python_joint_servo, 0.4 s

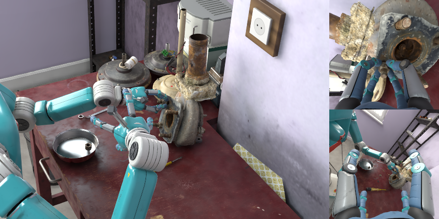R joints 32 54 22 117 -57 85 -102, 372 -269 377, 16 94 -29, 96 -23 -19, 126, tips 0 -73 123, 72 0 123, 0 72 123, -72 0 123. L joints 40 -4 -14 81 -11 -45 95, 681 54 121, 93 -23 -30, -30 -93 -23, 17, tips 0 15 123, 16 0 124, 0 -15 123, -15 0 123. Torso joints 370. Camera -99 -1242 1227, 41 68 -60, 87 -49 5
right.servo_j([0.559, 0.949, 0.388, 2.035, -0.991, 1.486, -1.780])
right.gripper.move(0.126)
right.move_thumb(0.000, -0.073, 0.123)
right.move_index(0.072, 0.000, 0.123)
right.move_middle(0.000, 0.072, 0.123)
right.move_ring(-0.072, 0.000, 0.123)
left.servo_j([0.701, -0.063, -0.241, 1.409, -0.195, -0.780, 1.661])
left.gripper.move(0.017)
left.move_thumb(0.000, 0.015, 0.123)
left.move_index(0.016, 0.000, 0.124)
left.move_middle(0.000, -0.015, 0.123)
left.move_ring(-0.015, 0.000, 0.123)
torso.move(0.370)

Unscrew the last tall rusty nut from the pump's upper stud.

right.servo_j([0.557, 0.948, 0.389, 2.036, -0.991, 1.486, -1.781])
left.servo_j([0.734, 0.046, -0.381, 1.415, -0.188, -0.805, 1.508])
left.gripper.move(0.027)
left.move_thumb(0.000, 0.021, 0.123)
left.move_index(0.021, 0.000, 0.124)
left.move_middle(0.000, -0.021, 0.123)
left.move_ring(-0.021, 0.000, 0.123)
